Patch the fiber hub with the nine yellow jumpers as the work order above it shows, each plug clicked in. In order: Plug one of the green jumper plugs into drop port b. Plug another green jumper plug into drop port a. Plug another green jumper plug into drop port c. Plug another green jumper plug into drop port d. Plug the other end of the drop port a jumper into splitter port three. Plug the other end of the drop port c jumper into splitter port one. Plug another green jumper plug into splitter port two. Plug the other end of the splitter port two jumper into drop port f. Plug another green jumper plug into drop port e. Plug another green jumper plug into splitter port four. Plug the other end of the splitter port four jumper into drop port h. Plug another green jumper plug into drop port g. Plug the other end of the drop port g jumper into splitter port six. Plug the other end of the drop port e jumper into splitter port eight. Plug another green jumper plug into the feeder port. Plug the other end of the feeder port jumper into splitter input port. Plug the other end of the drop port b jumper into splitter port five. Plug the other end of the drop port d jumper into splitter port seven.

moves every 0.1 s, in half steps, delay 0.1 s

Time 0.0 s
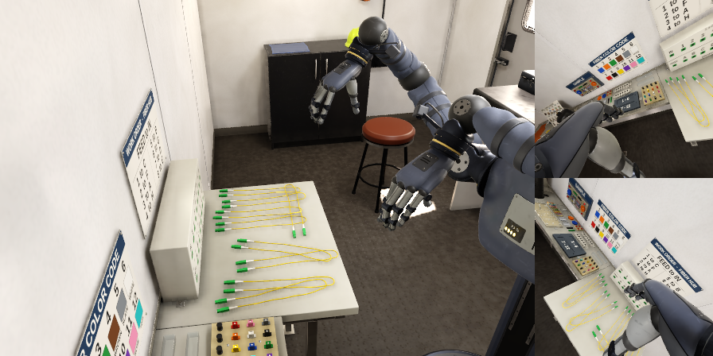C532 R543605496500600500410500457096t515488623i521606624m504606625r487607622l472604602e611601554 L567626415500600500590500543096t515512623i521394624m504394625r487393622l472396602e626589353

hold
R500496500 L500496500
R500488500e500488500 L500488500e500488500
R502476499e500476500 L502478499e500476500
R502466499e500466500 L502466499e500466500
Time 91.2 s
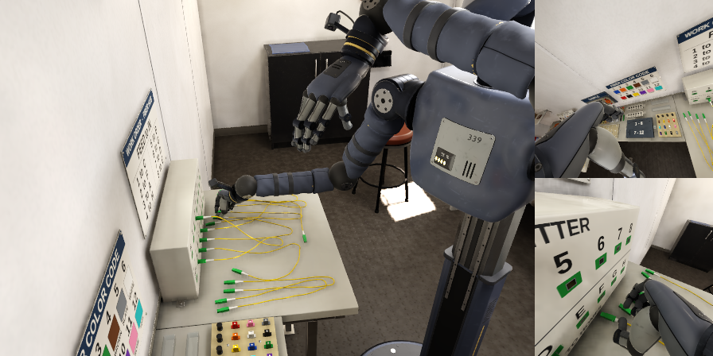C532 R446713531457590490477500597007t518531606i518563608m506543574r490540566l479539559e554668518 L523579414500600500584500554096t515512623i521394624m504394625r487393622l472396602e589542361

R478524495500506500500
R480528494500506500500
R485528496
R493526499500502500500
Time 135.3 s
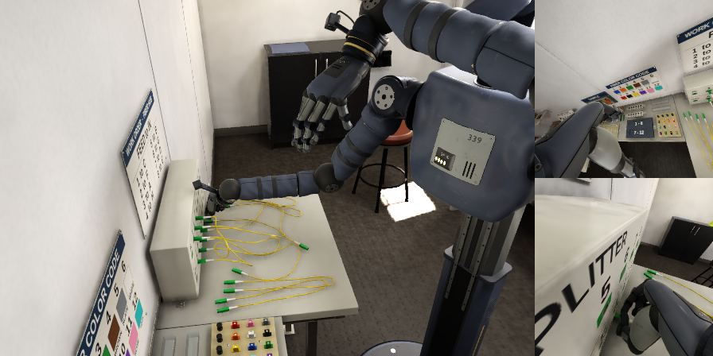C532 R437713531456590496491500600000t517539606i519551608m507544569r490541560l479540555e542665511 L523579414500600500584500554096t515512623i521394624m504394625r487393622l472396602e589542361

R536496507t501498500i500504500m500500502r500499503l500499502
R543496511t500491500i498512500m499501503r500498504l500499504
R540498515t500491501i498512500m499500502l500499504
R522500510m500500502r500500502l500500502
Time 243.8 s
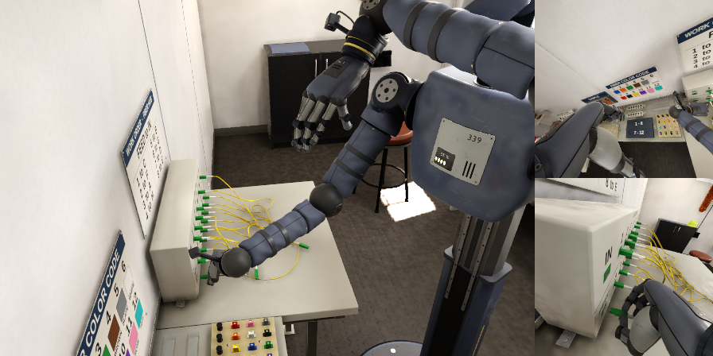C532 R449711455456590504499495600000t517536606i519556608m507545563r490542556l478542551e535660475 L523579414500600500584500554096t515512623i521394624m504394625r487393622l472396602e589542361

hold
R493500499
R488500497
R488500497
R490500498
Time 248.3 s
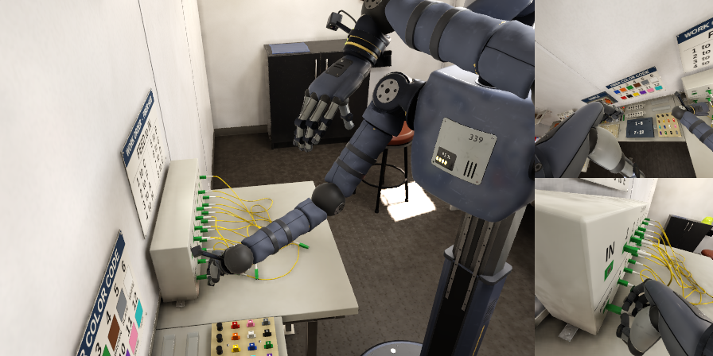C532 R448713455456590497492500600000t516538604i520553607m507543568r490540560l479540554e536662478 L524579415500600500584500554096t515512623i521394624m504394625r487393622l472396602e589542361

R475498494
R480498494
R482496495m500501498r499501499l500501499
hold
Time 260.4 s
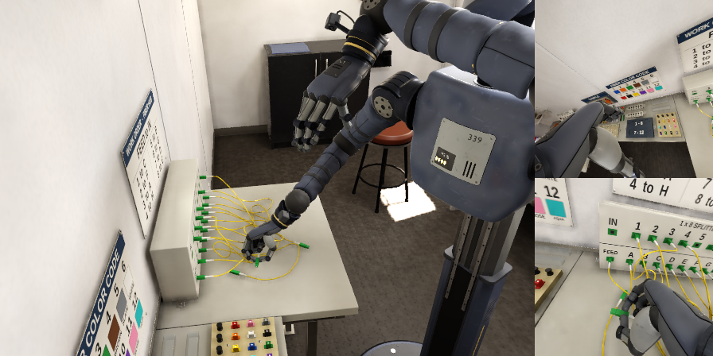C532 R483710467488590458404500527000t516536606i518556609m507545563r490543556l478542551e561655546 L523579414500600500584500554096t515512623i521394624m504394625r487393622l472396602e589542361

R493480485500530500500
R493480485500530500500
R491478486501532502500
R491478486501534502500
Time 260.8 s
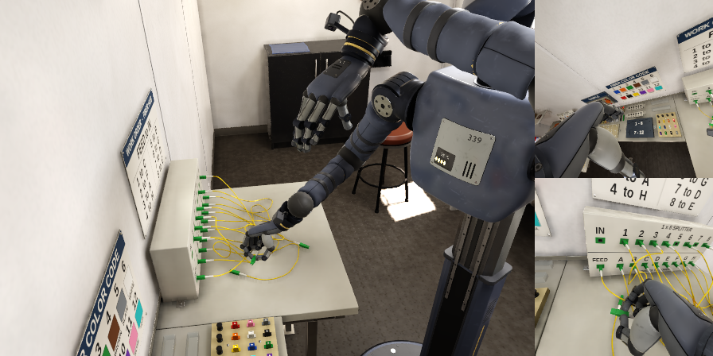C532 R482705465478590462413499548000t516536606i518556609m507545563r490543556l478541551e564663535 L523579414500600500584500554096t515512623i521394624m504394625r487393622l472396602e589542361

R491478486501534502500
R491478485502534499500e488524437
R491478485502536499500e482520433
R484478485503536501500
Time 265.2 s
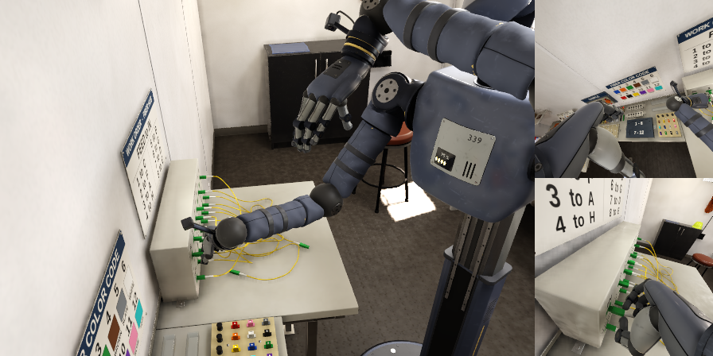C532 R448690455456590499495499600005t516532606i518560609m507545563r490543556l478541551e535661476 L523579414500600500584500554096t515512623i521394624m504394625r487393622l472396602e589542361

Rm500500506r500498506l501498506
Rt501500500m500500506r500499503l501499503
Rt501504500i501496500m500499506r500498507l501499506
Rt501505500i501495500
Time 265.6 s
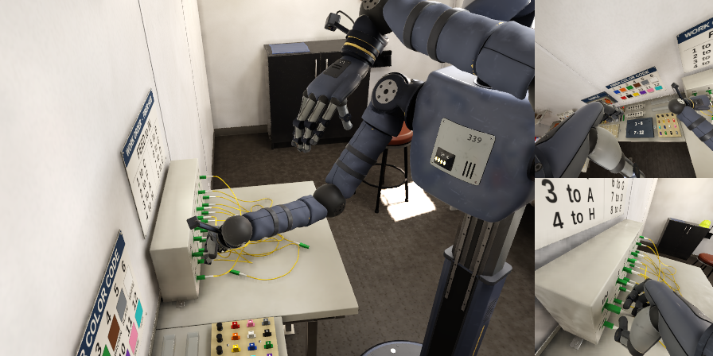C532 R449691455456590496491500600005t517533606i518562608m507544570r490541561l478539556e537663477 L523579414500600500584500554096t515512623i521394624m504394625r487393622l472396602e589542361

Ri500495500
Ri500495500
Ri500495500
Rt500496500i500499500
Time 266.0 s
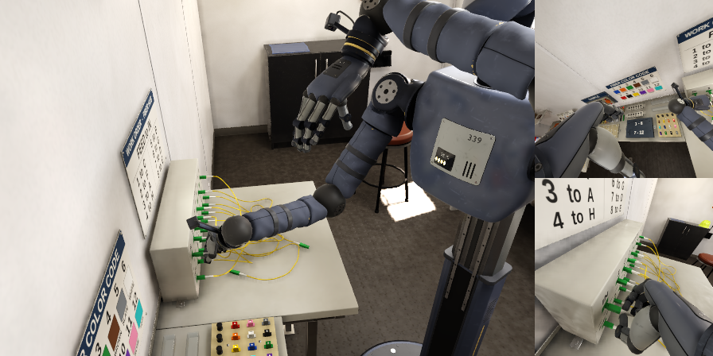C532 R449691455456590496491500600000t518537606i518557608m507543575r490540566l479539560e537663477 L523579414500600500584500554096t515512623i521394624m504394625r487393622l472396602e589542361

Rt500501497i501497497m500500498r500500499l500500499
Rt501507495i502493495m500500497r500500497l500500497
Rt501510494i502490493m500500497l501500497
R497498499i501491495m500500497r500500497
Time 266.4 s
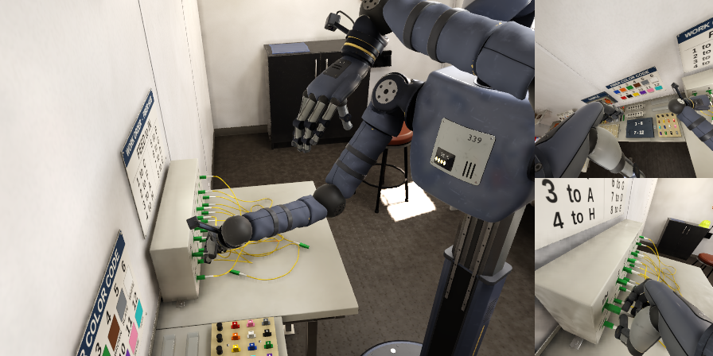C532 R449691455456590496491500600000t518537605i519554607m507543573r490540565l479539559e537663477 L523579414500600500584500554096t515512623i521394624m504394625r487393622l472396602e589542361

R493498499t501509496i501490495m500500497r500500497l501501497
R488498499500498500500m500500497
R486498498m500500497r500500497
R483498497t502509496m500500497r500500497l500500498
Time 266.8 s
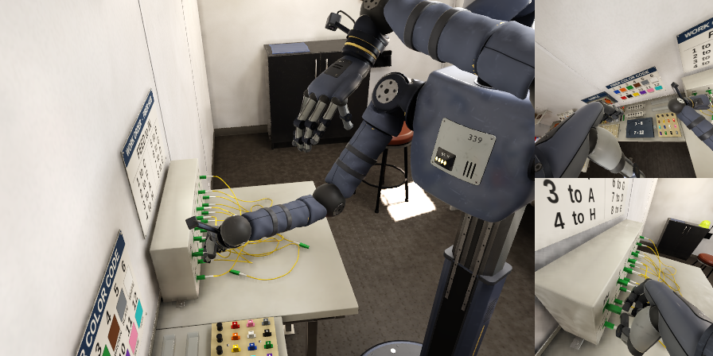C532 R449691455456590496491500600000t517538604i519553607m507543569r490540561l479540555e536662477 L523579415500600500584500554096t515512623i521394624m504394625r487393622l472396602e589542361

R480498496
R476500496m500500497r500501497l500500498
R476500496
hold
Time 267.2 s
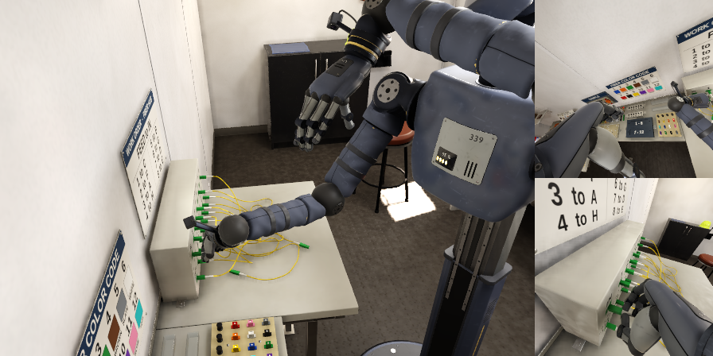C532 R447690455456590496491500600000t516538604i519553607m507543566r490540559l479540553e535661476 L524579415500600500584500554096t515512623i521394624m504394625r487393622l472396602e589542361

Rm500501498r500501499l500501499
hold
hold
R493498499m500501499r499501499l500501499e494496507
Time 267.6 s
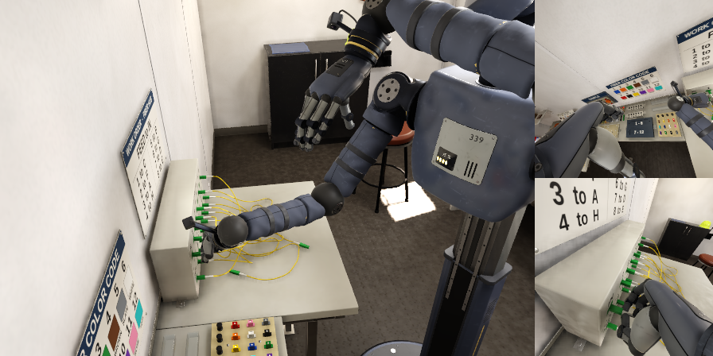C532 R447691455456590496491500600000t516538604i519554607m507544563r490541557l478541552e535661476 L524579415500600500584500554096t515512623i521394624m504394625r487393622l472396602e589542361

R501498502t503507497i502492496
R501500502t500502499i500497499r500501500
R502498499t499499500i500501500m500499501r501499501l500499501
R502494499t498498500i498502500
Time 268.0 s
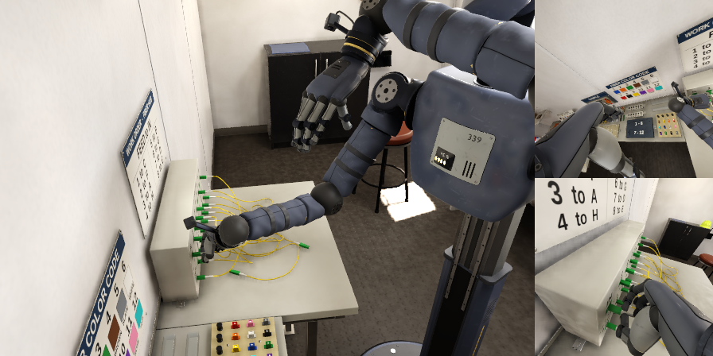C532 R447691455456590496491500600000t517537605i520554608m507545562r490542556l478542551e535661478 L523579414500600500584500554096t515512623i521394624m504394625r487393622l472396602e589542361

R504492500t499497500i499503499
R512478501t499496500i499504499
R523466502t501495501i499507500m500499505r500499502l501499503
R539470504t501497501m500500506r499499506
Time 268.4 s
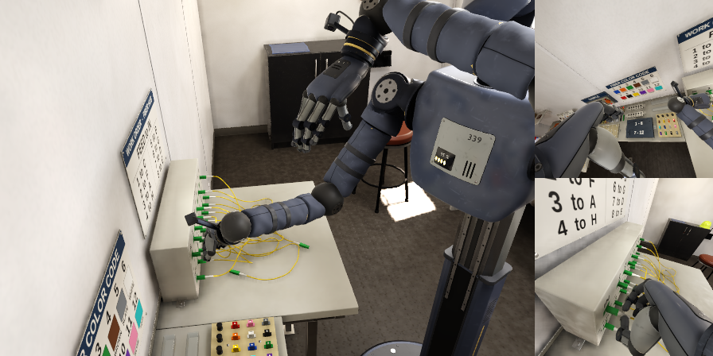C532 R449687455456590496491500600002t515534605i518558607m507544564r491541557l478541552e536662478 L523579414500600500584500554096t515512623i521394624m504394625r487393622l472396602e589542361

R555482505t502499501i500503500m500500506
R573496506500502500500m499500506l501498503
R584508505500506500500t501503501i500497500m499500505r500501504l500499505
R588522505500510500500t501502499i500497499l500500504
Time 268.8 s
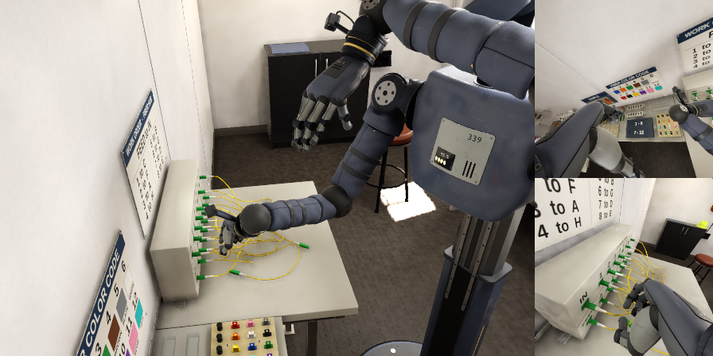C532 R463684456456590496492500600006t517532606i518562607m506543572r490540563l479539556e543666481 L523579414500600500584500554096t515512623i521394624m504394625r487393622l472396602e589542361

R588534505500514500500t500503500i500497500
R579546508502518499500t500503500i500496500r500500501e570524494
R562556511502522499500i500496501
R530564517500522500500t500502500
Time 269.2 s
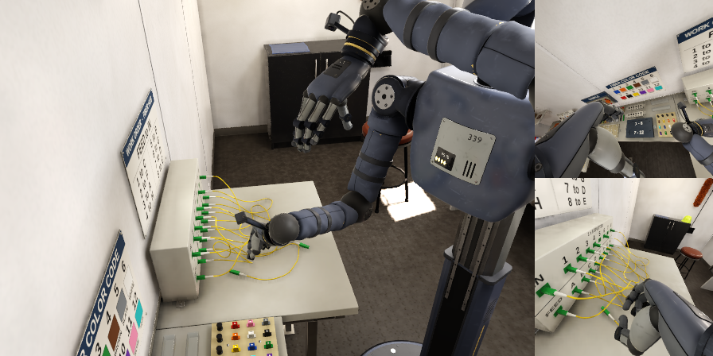C532 R481692458456590501503500600001t517535606i518559608m506543574r490540566l478539559e557673482 L523579414500600500584500554096t515512623i521394624m504394625r487393622l472396602e589542361

R497566521499518498500i500499500
R477560522499516498500t501501499i501497498r500500499
R470552521500514500500t500501500i500499499r499500500
R473544517500510500500t500501499i500496498r500500499
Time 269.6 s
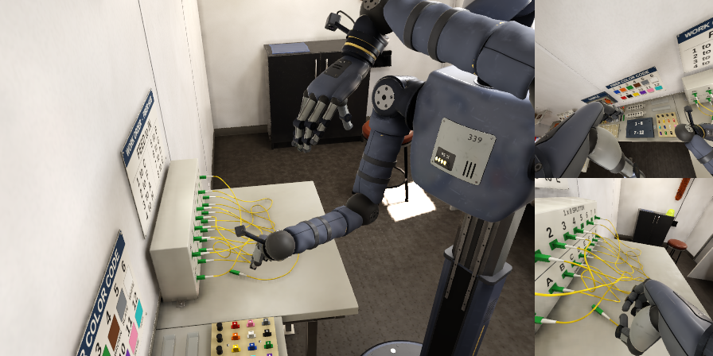C532 R480706463457590508517500598000t518537606i519556607m506543574r490540566l479539559e561673480 L523579414500600500584500554096t515512623i521394624m504394625r487393622l472396602e589542361

R479536512500508500500t500505497i501493497m500500497r500500497l500500498
R487518506t500501501i500501501m500500501r500500501l501500500
R497504503r500500501
Rt500498502i499504502
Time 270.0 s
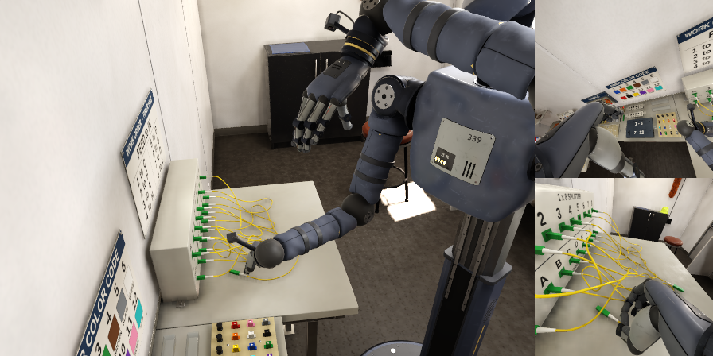C532 R476712465457590510522500598000t518539605i519554607m506543573r490540565l479539559e558672479 L523579414500600500584500554096t515512623i521394624m504394625r487393622l472396602e589542361

Rl500500501
R500502500
R491512500500502500500
R481522502500506500500
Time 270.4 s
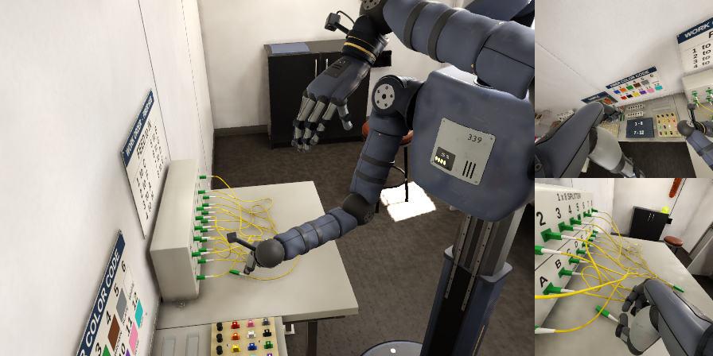C532 R476713465457590510522500598000t518538606i519556608m506543575r490540566l479539560e558672479 L523579414500600500584500554096t515512623i521394624m504394625r487393622l472396602e589542361

R477526502500506500500
R478526504500504500500t500496500i500504500
R477518508500504500500
R479512512
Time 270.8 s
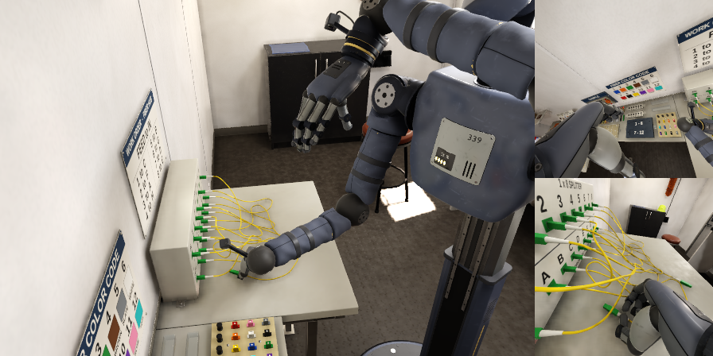C532 R471719466458590512526500597000t518536606i519558608m506543575r490540566l479539560e554671477 L523579414500600500584500554096t515512623i521394624m504394625r487393622l472396602e589542361

R484508512t500495500i499504500
R489508510
R495510504t500497500i499503500
R498514501
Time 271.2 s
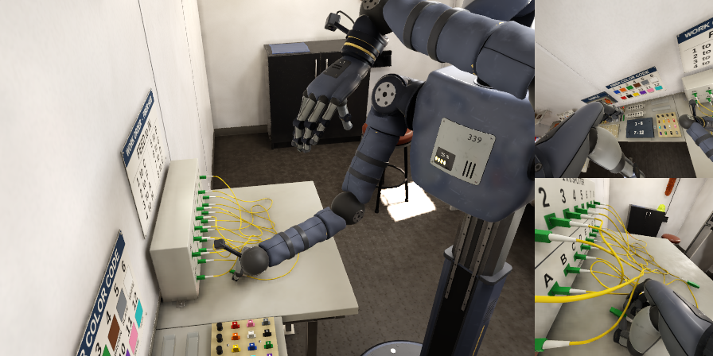C532 R468721468458590512527500596007t518531606i518562608m506543575r490540566l479539560e551669477 L523579414500600500584500554096t515512623i521394624m504394625r487393622l472396602e589542361

R500510500
R502502499
hold
Rt500505500i501495500
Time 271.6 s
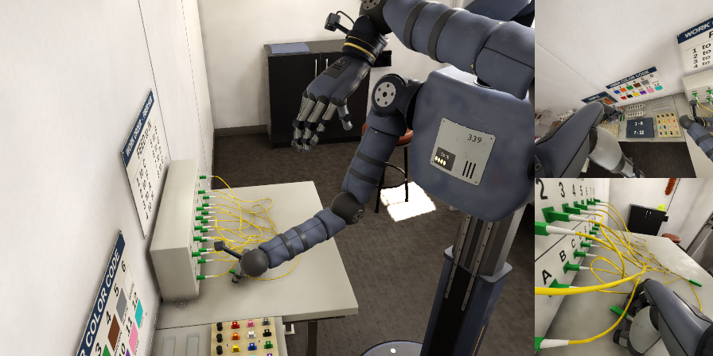C532 R468722468458590512527500596008t518531606i518563608m506543575r490540566l479539560e550669476 L523579414500600500584500554096t515512623i521394624m504394625r487393622l472396602e589542361

hold
R500500500i501495500
Ri500495500
Rt500501500i500495500
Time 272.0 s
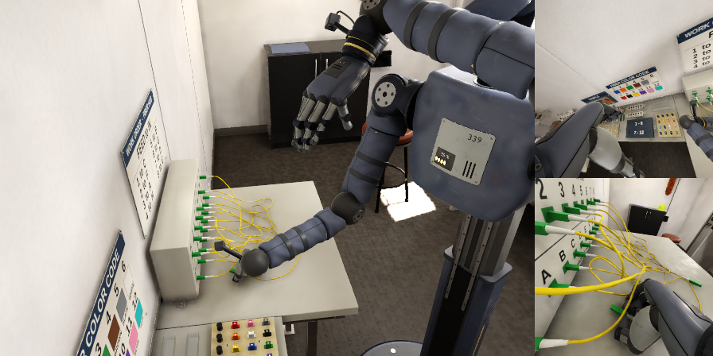C532 R468722468458590512527500596001t518535606i519559608m506543575r490540566l479539560e550669476 L523579414500600500584500554096t515512623i521394624m504394625r487393622l472396602e589542361

Rt500498499i500498499
Rt500503498i501495497m500500498r500500498l500500498
Rt501507496i502492495m500500497r500500497
Rt501508497m500500497l501500497
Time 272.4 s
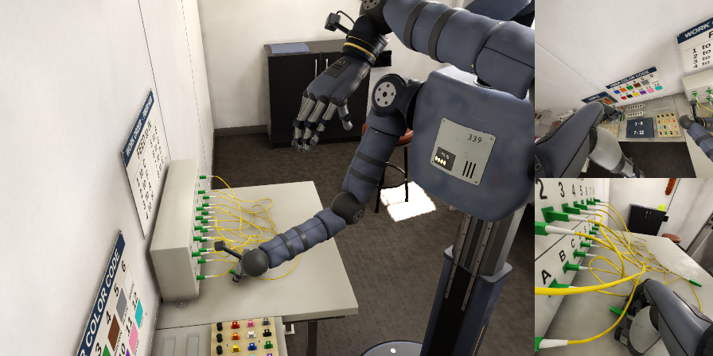C532 R468722468458590512527500596000t517535606i519556608m506543573r490540565l479539559e550669476 L523579414500600500584500554096t515512623i521394624m504394625r487393622l472396602e589542361

Rm500500497r500500497l501501497
Ri501492496m500500497r500500497
Rt501507497m500500497l501500498
Rm500500497r500500497l500500498
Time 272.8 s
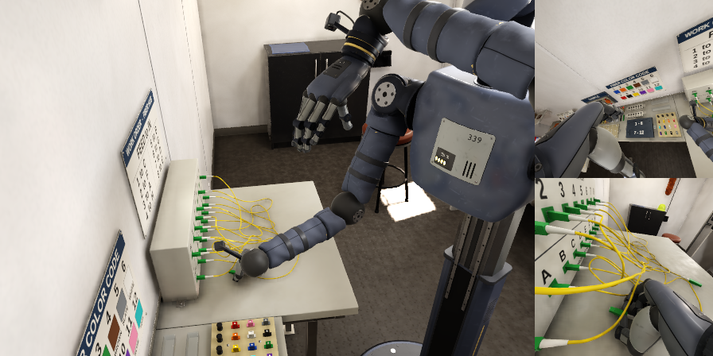C532 R468722468458590512527500596000t518535606i519556608m506543570r490540561l479540556e550669476 L523579414500600500584500554096t515512623i521394624m504394625r487393622l472396602e589542361

R510496498t501513493i502487492m500500497l500500498
R527490492t502518489i503482488m500500497r500501497l500500498e519510509
R539486489t502519488m500500497l500501498
R541482490i504482487r500501498
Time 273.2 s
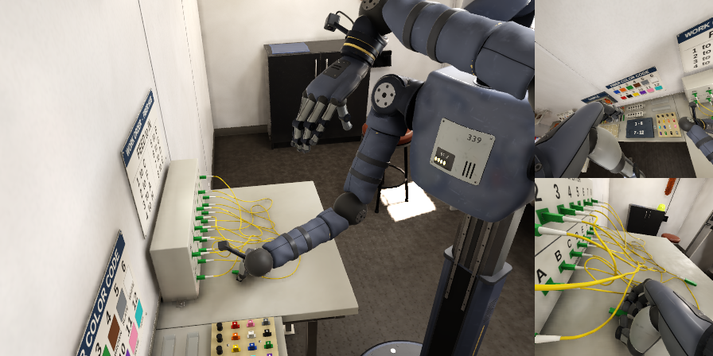C532 R471721467458590512527500596000t517535606i519555609m506543566r490541558l479540553e552670477 L523579414500600500584500554096t515512623i521394624m504394625r487393622l472396602e589542361

R541478490t503519488i503481486m500501498
R538474491i504481486r500501499l500501499
R535466495500498500500
R532458498502496499500
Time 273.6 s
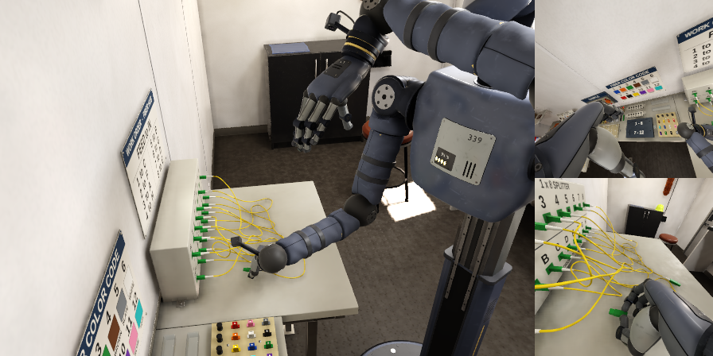C532 R480716465458590511526500596000t516536606i519555609m506544564r490542557l478541552e560673478 L523579414500600500584500554096t515512623i521394624m504394625r487393622l472396602e589542361

R528450503502496499500m500501499r499501499
R524444509500496500500
R517438518500494500500
R510436531502494499500e514504511
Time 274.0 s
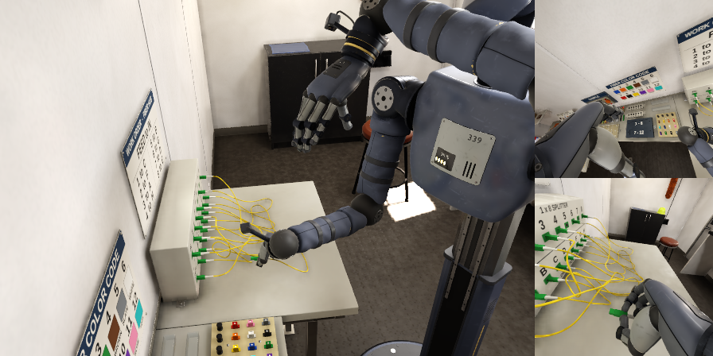C532 R486704466457590510523500597000t516536606i519556609m506545563r490542556l478542551e565674481 L523579414500600500584500554096t515512623i521394624m504394625r487393622l472396602e589542361

R502436543502494499500e515502504
R493436552502492499500e509502509
R485440562503492501500e495502522
R479448574503492501500
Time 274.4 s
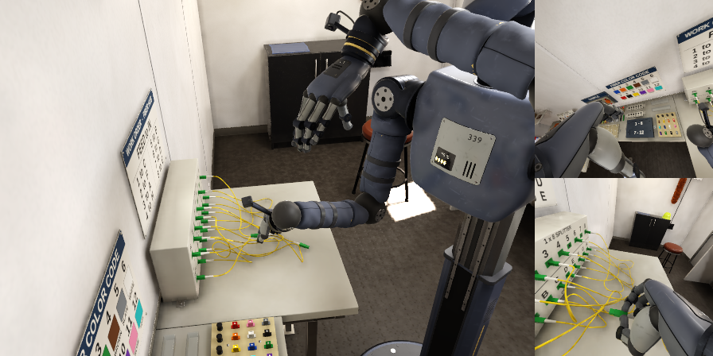C532 R486689476457590508517499599000t516536606i519556609m506545563r490543556l478542551e568675484 L523579414500600500584500554096t515512623i521394624m504394625r487393622l472396602e589542361

R474456581503490501500
R467468586503490501500
R464480589502490499500
R462488588502490499500e484492560
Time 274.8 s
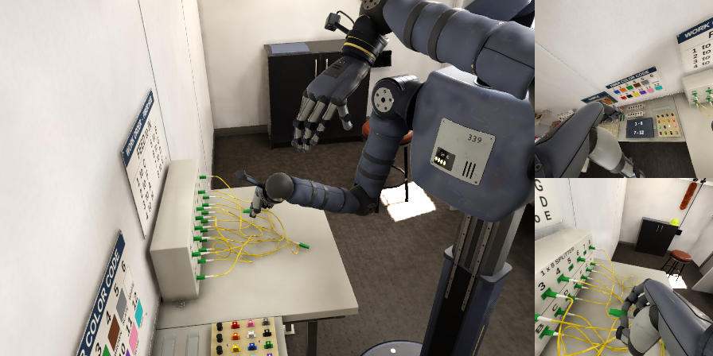C532 R479681495457590506510498600000t516536606i519556609m506545563r490543556l478542551e564675494 L523579415500600500584500554096t515512623i521394624m504394625r487393622l472396602e589542361

R457494584503490501500e483490559
R452500577503492501500e481490549
R445508567503492501500e476488538
R437516554503492501500e471486527
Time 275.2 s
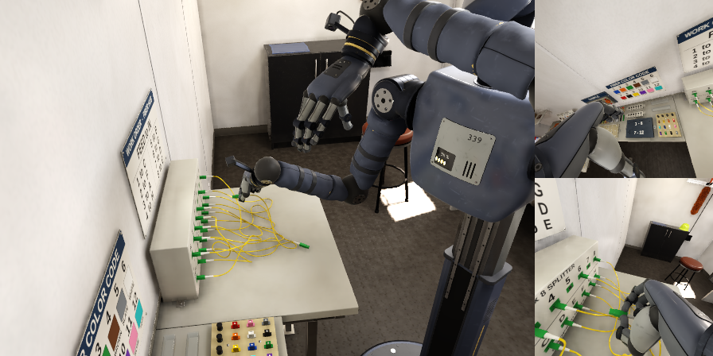C532 R469680513456590505503496600000t516536606i519556609m506545563r490543556l478542551e560673506 L523579415500600500584500554096t515512623i521394624m504394625r487393622l472396602e589542361

R436524538e467486515
R439528526500496500500
R447528514
R459526506
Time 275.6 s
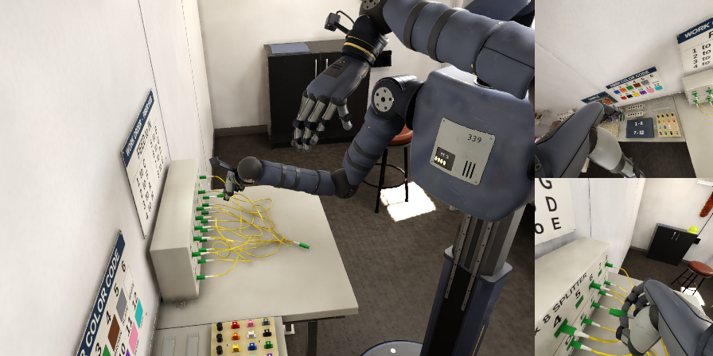C532 R456686521457590503498496600000t516536606i519556609m506545563r490543556l478542551e553670510 L523579414500600500584500554096t515512623i521394624m504394625r487393622l472396602e589542361

R474520501
R488508499
hold
hold
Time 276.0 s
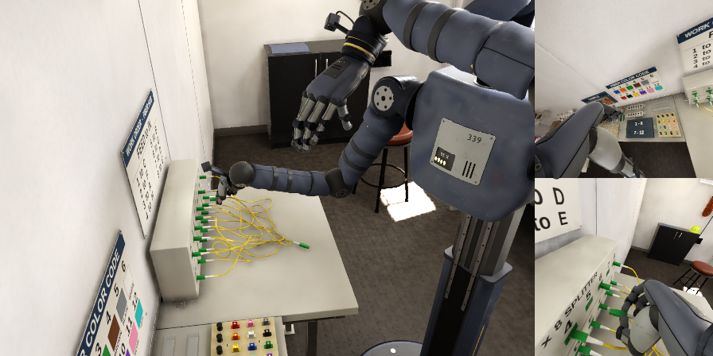C532 R451689521456590503498496600000t516536606i519556609m506545563r490543556l478542551e549669509 L523579414500600500584500554096t515512623i521394624m504394625r487393622l472396602e589542361

hold
hold
R491500500
R480500500500498500500
R473498499
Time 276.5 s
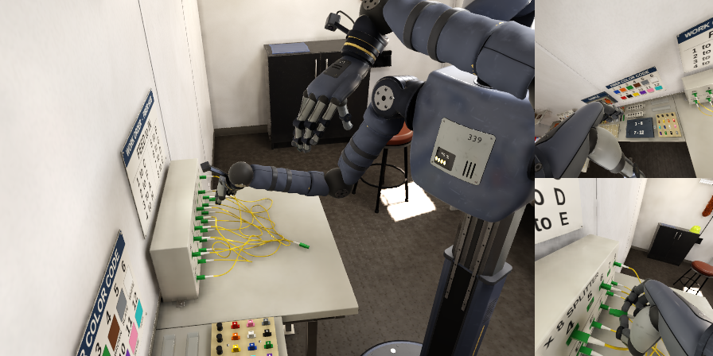C532 R449689521456590503498496600000t516536606i519556609m506545563r490543556l478542551e548669508 L523579414500600500584500554096t515512623i521394624m504394625r487393622l472396602e589542361

R475500498
R476498500
R480498500
R488498499
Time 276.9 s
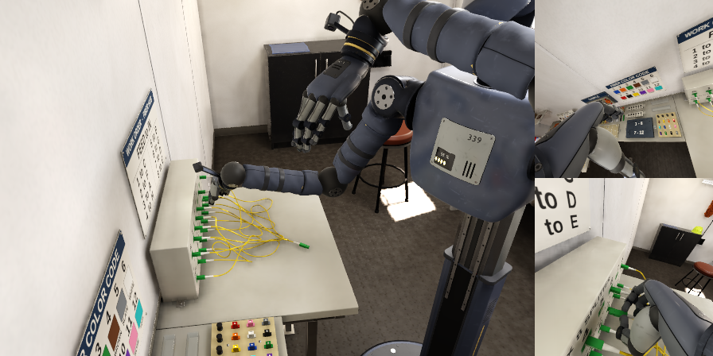C532 R444689521456590503497496600000t516536606i519556609m506545563r490543556l478542551e544667507 L523579414500600500584500554096t515512623i521394624m504394625r487393622l472396602e589542361

R496500500
hold
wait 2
R501500497
R498500496
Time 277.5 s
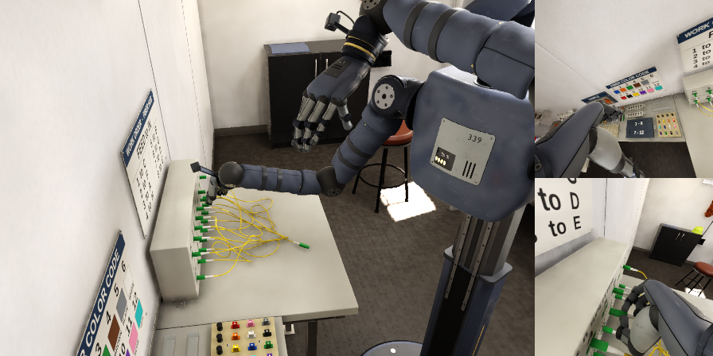C532 R442689521456590503497496600000t516536606i519556609m506545563r490543556l478542551e542666507 L523579414500600500584500554096t515512623i521394624m504394625r487393622l472396602e589542361

R497500497
R496498500
R496498500
R494500501
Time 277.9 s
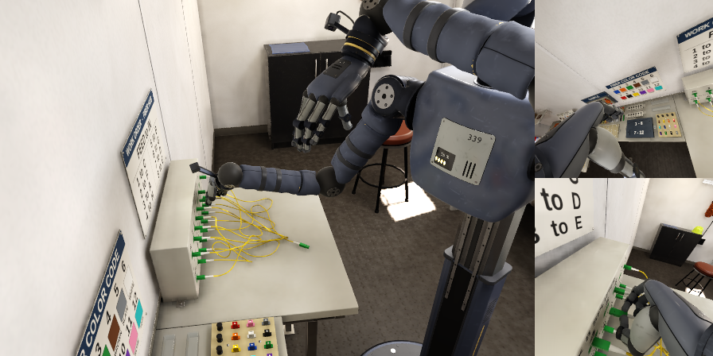C532 R442689521456590503497496600000t516536606i519556609m506545563r490543556l478542551e542666507 L523579414500600500584500554096t515512623i521394624m504394625r487393622l472396602e589542361

R493500499
R493500499
R493500499
R493500499
